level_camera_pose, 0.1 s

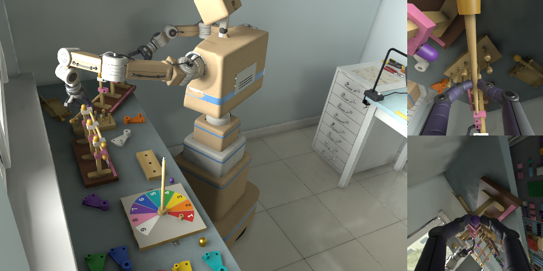R -326 926 1887, -68 53 -51, 68 71 -18, 14, tips 0 -15 146, 0 15 146. L -452 923 1431, 10 91 39, -97 0 26, 4, tips 0 10 145, 0 -11 146. Base. Camera 1051, 5 58 81, 100 -9 0
R419732722432553449568571482014t500500500i500500500 L387731608510591539403500526004t500500500i500500500 B500500500

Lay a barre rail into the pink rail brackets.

R419732722432553449568571482000t500505498i500491497 L387731609510591539403500526001t500489495i500517492
